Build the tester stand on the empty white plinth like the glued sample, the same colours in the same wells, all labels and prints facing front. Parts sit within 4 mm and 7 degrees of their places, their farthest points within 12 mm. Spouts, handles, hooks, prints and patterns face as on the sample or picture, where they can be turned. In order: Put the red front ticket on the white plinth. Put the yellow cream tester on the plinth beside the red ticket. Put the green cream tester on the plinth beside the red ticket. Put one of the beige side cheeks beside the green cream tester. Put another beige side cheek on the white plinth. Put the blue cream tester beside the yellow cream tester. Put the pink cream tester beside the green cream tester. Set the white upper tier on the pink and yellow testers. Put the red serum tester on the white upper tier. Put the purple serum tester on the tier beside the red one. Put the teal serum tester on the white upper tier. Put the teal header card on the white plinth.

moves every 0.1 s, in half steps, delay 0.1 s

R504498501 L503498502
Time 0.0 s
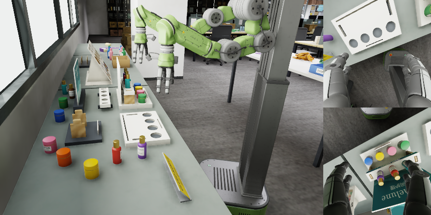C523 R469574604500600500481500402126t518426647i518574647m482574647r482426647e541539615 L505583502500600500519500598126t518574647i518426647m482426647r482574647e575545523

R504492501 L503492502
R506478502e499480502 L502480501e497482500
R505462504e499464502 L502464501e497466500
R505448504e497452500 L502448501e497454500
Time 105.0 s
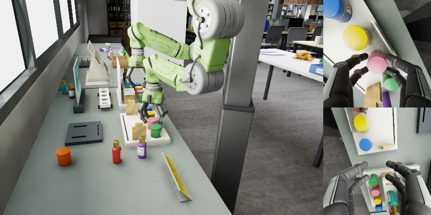C523 R471593536500600500401500490041t518472646i518528646m482528646r482472646e545551540 L491619488500600500592500461041t519529646i518471646m482472646r482528646e531550423

L529460514498528499500
L547472528500552500500
L560492540500578500500
L562516547498592499500
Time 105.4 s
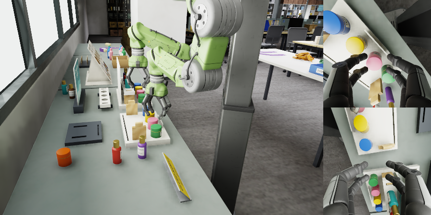C523 R471593535500600500401500490041t518472646i518528646m482528646r482472646e545551540 L498611492499600500579501438044t519530646i518470646m482470646r482531646e526549421

L553538545498592499500
L536546535500574497500
L520544520501550498500
L510532510501526498500
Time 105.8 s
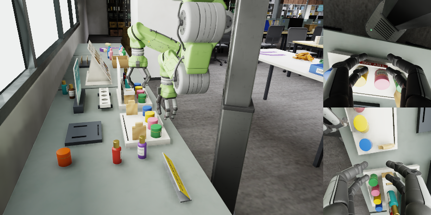C523 R471593536500600500401500490041t518472646i518528646m482528646r482472646e545551540 L507619501500600499531499405044t519530646i518470646m482470646r482531646e521553426

L506522502501510498500
L503512500
L500508500
hold
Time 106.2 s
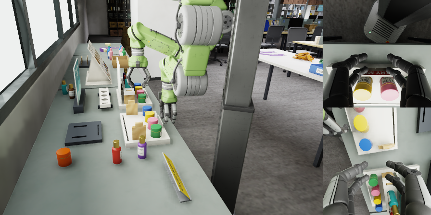C523 R471593536500600500401500490041t518472646i518528646m482528646r482472646e545551540 L508623501500600500523500403044t519530646i518470646m482470646r482531646e521554426

hold
hold
L497502498
L492504497
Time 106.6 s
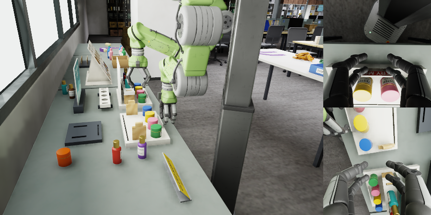C523 R471593536500600500401500490041t518472646i518528646m482528646r482472646e545551540 L508624501500600500523500403044t519530646i518470646m482470646r482531646e521554426

L492502497
L494500498
L496500499
L496500499
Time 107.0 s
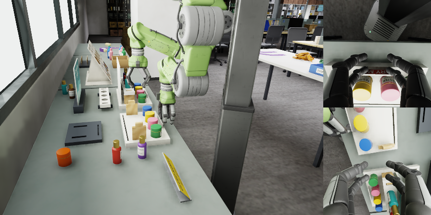C523 R471593536500600500401500490041t518472646i518528646m482528646r482472646e545551540 L506624501500600500523500403044t519530646i518470646m482470646r482531646e522554426

hold
L498500499
hold
hold
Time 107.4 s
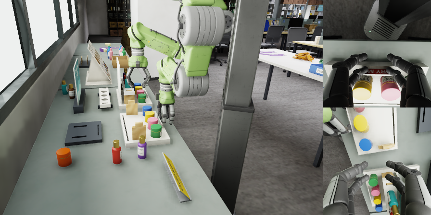C523 R471593536500600500401500490041t518472646i518528646m482528646r482472646e545551540 L506624501500600500523500403044t519530646i518470646m482470646r482531646e522554426

L504500501
L509500502
L512500501
L512500501
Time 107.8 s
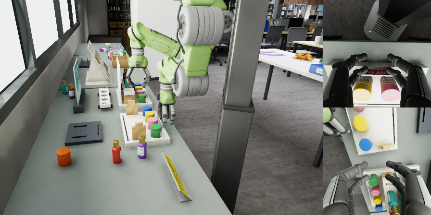C523 R471593536500600500401500490041t518472646i518528646m482528646r482472646e545551540 L507624501500600500524500403044t519530646i518470646m482470646r482531646e522554426

hold
hold
hold
R483500500t500493500i500506500m500506500r500493500 L500478500
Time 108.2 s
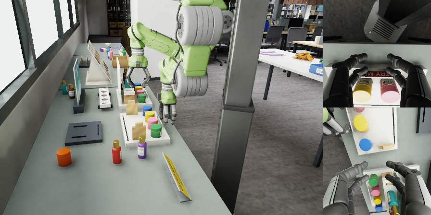C523 R471593536500600500401500490041t518472646i518528646m482528646r482472646e545551540 L508624501500600500523500403044t519530646i518470646m482470646r482531646e521554426

R462500501t500488500i500512500m500512500r500488500 L497456498
R432500504500498500500t500484500i500516500m500517500r500483500 L480438490
R408502506500496500500t500487500i500514500m500514500r500486500e454496498 L457434478e518490493
R396504509500494500500 L429442464
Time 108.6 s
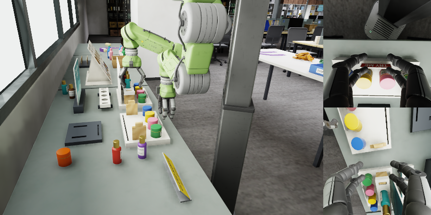C523 R458593536500600500401500489071t518456646i518543646m482543647r482457647e533550539 L504613499500600500524500403044t519530646i518470646m482470646r482531646e523551425

R393508512500494500500 L411456455
R392514517502494501500r500499500 L400468450
R398522523500492503500 L397476447
R405528536500492503500 L396476449
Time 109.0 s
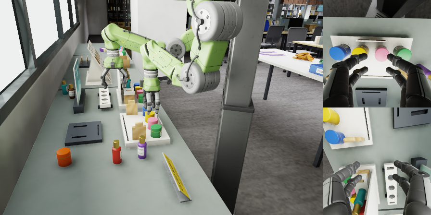C523 R438596539501600500401501485078t518453646i518547646m482547647r482453646e516548539 L486606490501600501523500403044t519530646i518470646m482470646r482531646e529551426

R417534550500492503500 L397476450
R434538568500494503500 L397478450
R452538584500494503500 L397478447
R471538596500494503500 L397478447
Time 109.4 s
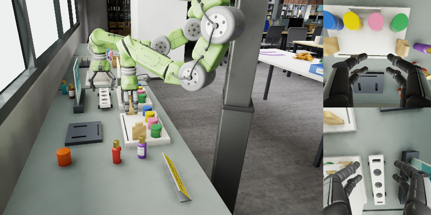C523 R421604553501600500402501479078t518453646i518547646m482547647r482453646e497545545 L462601478501600501523500403044t519530646i518470646m482470646r482531646e526552439

R483536600500494503500 L398478446
R491534596 L399478444
R493530585500498503500 L401478443
R497522563 L403478442
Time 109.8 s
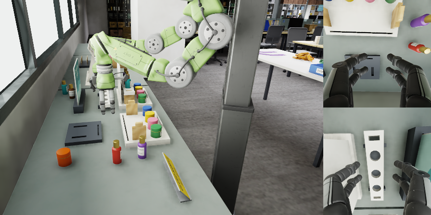C523 R417611572501600499403500476078t518453646i518547646m482547647r482453646e492543553 L441596467501600501523500403044t519530646i518470646m482470646r482531646e512551446

R498514543 L409480444
R501508526e493494510 L430484457e434502505
R502504514 L450488470
R502500507502500501500 L472492481
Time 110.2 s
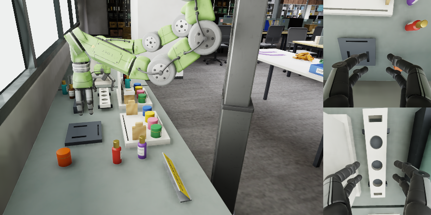C523 R416614579500600499403500476078t518453646i518547646m482547647r482453646e490542556 L425593458501600500523500403044t519530646i518470646m482470646r482531646e499551447

R501498506 L486494489
R503500502 L492498494
L495498496
hold
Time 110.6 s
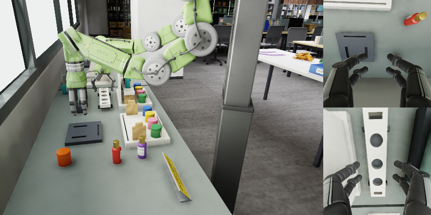C523 R416614579500600500403500476078t518453646i518547646m482547647r482453646e490542556 L423593456500600500524500403044t519530646i518470646m482470646r482531646e497550447

L500498500
hold
R503498500
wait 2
R504498501 L503498500
hold
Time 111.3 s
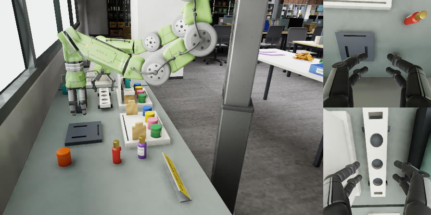C523 R416614579500600500403500476078t518453646i518547646m482547647r482453646e490542556 L422593456500600500523500403044t519530646i518470646m482470646r482531646e496550447

L503498500
hold
L503498500
hold
R504506498
R502524497
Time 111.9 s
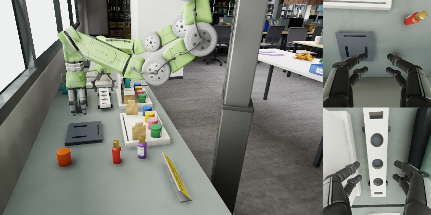C523 R417614579500600500403500476078t518453646i518547646m482547647r482453646e490542556 L422593456500600500523500403044t519530646i518470646m482470646r482531646e497550447

R502540497
R501548498
R503544500t500506500i500494500m500495500r500505500
R503530500
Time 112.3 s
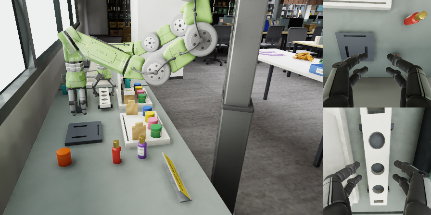C523 R417624579500600500403500476076t518454646i518546646m482546647r482454646e488542557 L422593456500600500523500403044t519530646i518470646m482470646r482531646e496550447

R503516500m500495500r500505500
Rt500505500i500495500m500495500r500505500
Rt500505500i500495500m500495500r500505500
Rt500505500i500495500m500495500r500505500
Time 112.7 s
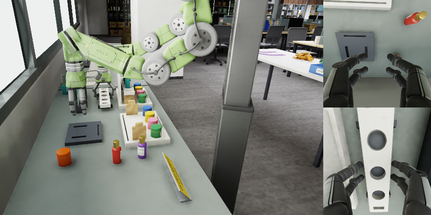C523 R417626579500600500403500476064t518461646i518540646m482540647r482460646e488542557 L422593456500600500523500403044t519530646i518470646m482470646r482531646e497550447

Rt500505500i500495500m500495500r500505500
Rt500504500i500495500m500495500r500505500
Rt500505500i500495500m500495500r500505500
Rt500499500i500501500m500500499r500505500
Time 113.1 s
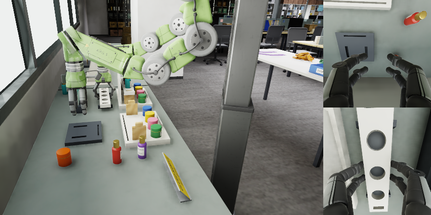C523 R417626579500600500403500476054t518466647i518536646m482536647r482465647e488543557 L422593456500600500523500403044t519530646i518470646m482470646r482531646e496550447

Rt500506499i500491499m500491499r500509499
R503490492t500518496i500473493m500473493r500526493
R506478482t500529490i500458484m500457484r500540484
R509462462t500532488i500456481m500456481r500543481
R517448435i500457482m500457482
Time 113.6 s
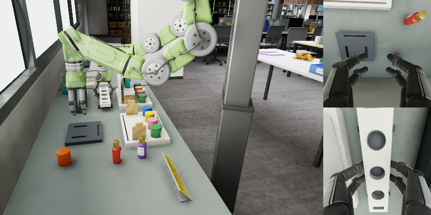C523 R417624577500600500403500476051t518467646i518534646m482534646r482467646e490543556 L422593456500600500523500403044t519530646i518470646m482470646r482531646e497550447

R522440414t500530489
R525440404r500542482
R526444399
R529448399
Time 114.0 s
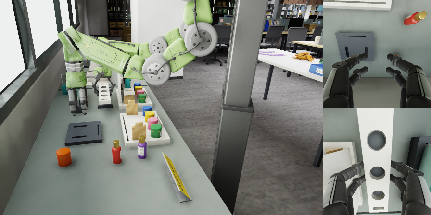C523 R422612559499600500403499476050t518468646i518534646m482534646r482468646e498547548 L422592456500600500523500403044t519530646i518470646m482470646r482531646e497550447

R534456398
R538464396
R544472395
R550478397
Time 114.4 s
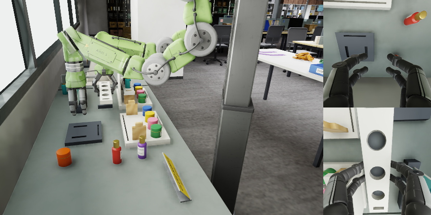C523 R429604538499600500403499476050t518468646i518534646m482534646r482468646e505547540 L422593456500600500523500403044t519530646i518470646m482470646r482531646e496550447

R559482402498502499500e542506474
R568482406e546510479
R575480414
R581480419
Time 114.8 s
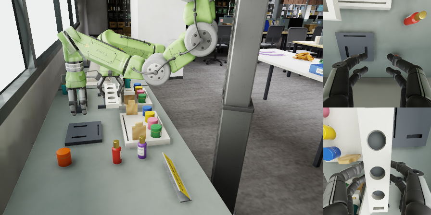C523 R441600518499600500403499477050t518468646i518534646m482534646r482468646e515548534 L422593456500600500523500403044t519530646i518470646m482470646r482531646e496550447

R586482422
R590484427
R589492432
R584506435
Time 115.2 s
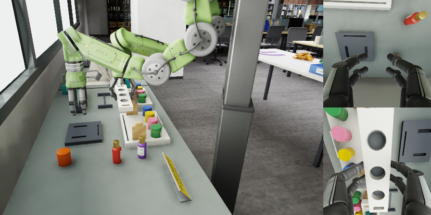C523 R459596502499600500403499477050t518468646i518534646m482534646r482468646e527548533 L422593456500600500523500403044t519530646i518470646m482470646r482531646e496550447

R569518449
R544526468
R522528484
R509522494
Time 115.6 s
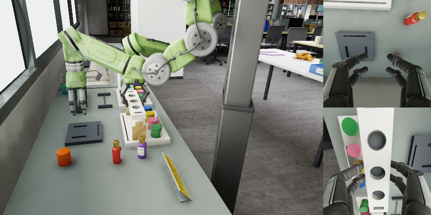C523 R471601493499600500403499477050t518468646i518534646m482534646r482468646e535549535 L422593456500600500523500403044t519530646i518470646m482470646r482531646e496550447

R504512498
R503506500
hold
hold
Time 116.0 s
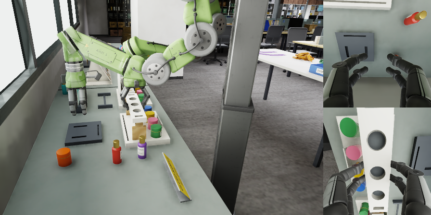C523 R471604492500600500403500477050t518468646i518534646m482534646r482468646e535549535 L422593456500600500523500403044t519530646i518470646m482470646r482531646e496550447

hold
R502506501
R502514501
R503516500
R503512500
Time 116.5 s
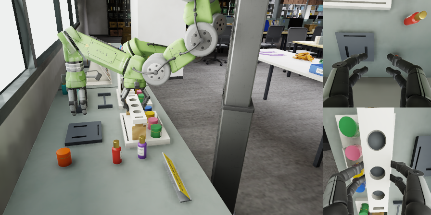C523 R471605493500600500403500477050t518468646i518534646m482534646r482468646e535550535 L422593456500600500523500403044t519530646i518470646m482470646r482531646e496550447

R504514501
R503518502
R502520501
R502518501
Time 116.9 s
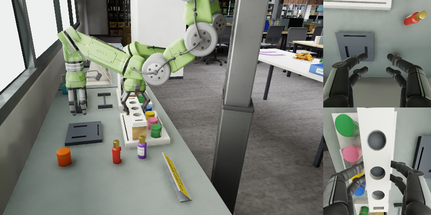C523 R471609493500600500403500477050t518468646i518534646m482534646r482468646e536551535 L422593456500600500523500403044t519530646i518470646m482470646r482531646e496550447

hold
R504504501
hold
R504504501498500499500
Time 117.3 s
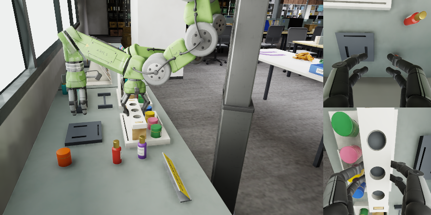C523 R471611492499600500403499477050t518468646i518534646m482534646r482468646e536552535 L422592456500600500523500403044t519530646i518470646m482470646r482531646e496550447

hold
R504504501500500500500
hold
R503506500t500523493i500466488m500466489r500533489
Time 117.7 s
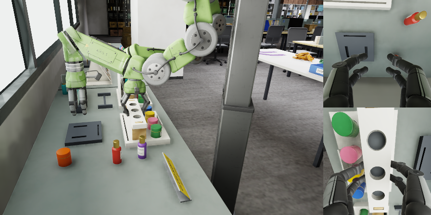C523 R471611492500600499403499477050t518468646i518534646m482534646r482468646e536552535 L422593456500600500523500403044t519530646i518470646m482470646r482531646e496550447

Rt500508499i500488498m500488498r500512498
Rt500499500i500501500m500501500r500500501
Rt500499500i500501500m500501500r500499500
Rt500499500i500501500m500501500r500499500
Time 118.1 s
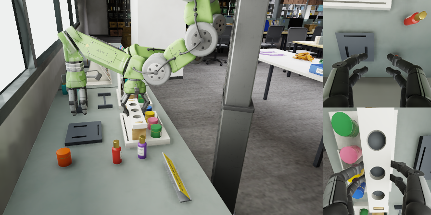C523 R471611492499600499403499477053t518466646i518535646m482535646r482466646e536552535 L422592456500600500523500403044t519530646i518470646m482470646r482531646e496550447

Rt500498500i500501500m500501500r500498500
Rt500496500i500504500m500504500r500495500
Rt500495500i500505500m500505500r500494500
Ri500503500m500503500r500496500
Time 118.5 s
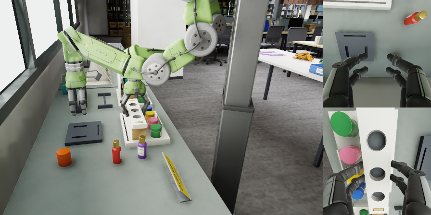C523 R471612492500600499403500477058t518463646i518537646m482537646r482464646e536552535 L422593456500600500523500403044t519530646i518470646m482470646r482531646e496550447

R503498502
hold
hold
hold
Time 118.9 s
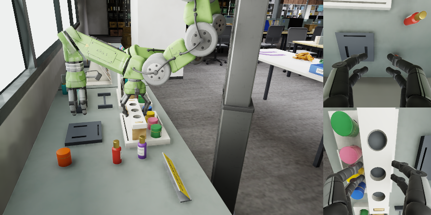C523 R471612493500600499403500477064t518460646i518540646m482540646r482460646e536552535 L422593456500600500523500403044t519530646i518470646m482470646r482531646e496550447

hold
R503480500t500497500i500503500m500503500r500497500
R500458503t500496500i500504500m500504500r500496500
R490436513
R477426530e484482495
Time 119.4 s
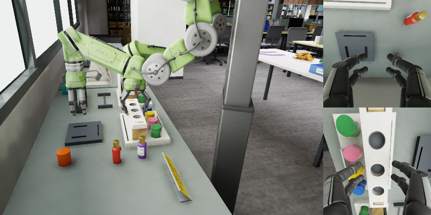C523 R470604494500600499403499477071t518456646i518543646m482543646r482457646e536549535 L422593456500600500523500403044t519530646i518470646m482470646r482531646e496550447

R458426549
R443438565
R438448576
R435454579
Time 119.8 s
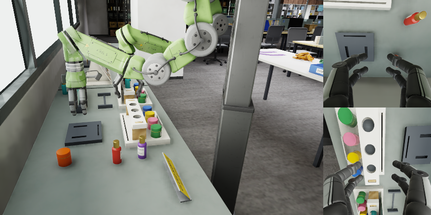C523 R461592504500600499403499477072t518456646i518544646m482544646r482456646e532546535 L422593456500600500523500403044t519530646i518470646m482470646r482531646e496550447

R435454579
R435454579
R437454580
R439452581
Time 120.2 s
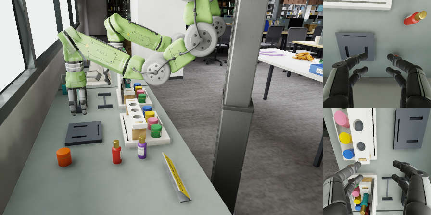C523 R445581523500600499403500477072t518456646i518544646m482544646r482456646e519539536 L422593456500600500523500403044t519530646i518470646m482470646r482531646e496550447

R441452581e445454516 Le497502500
R443450582
R447450583
R453450585
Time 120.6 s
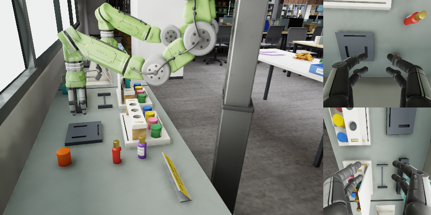C523 R434572538500600499403500477072t518456646i518544646m482544646r482456646e510532539 L422593456500600500523500403044t519530646i518470646m482470646r482531646e496550447

R457450583
R462456577
R472466557
R484476538
